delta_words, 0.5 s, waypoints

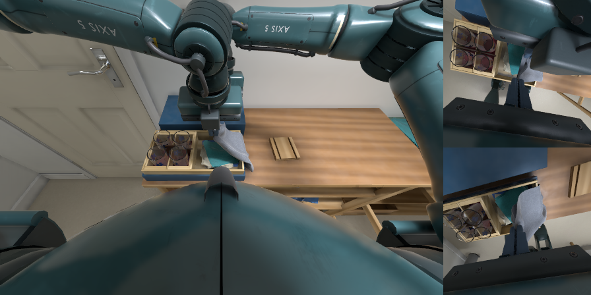R -5 294 317, 0 98 -21, 100 0 0, 2. L -20 271 249, 0 98 21, 100 0 0, 2. Base. Head 0 54. Camera 475, 0 81 59, 100 0 0

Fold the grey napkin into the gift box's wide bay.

R left 9 down 5 near 1 tipaway 0 close 2 L left 10 down 4 near 1 tipaway 0 close 2 B500500500
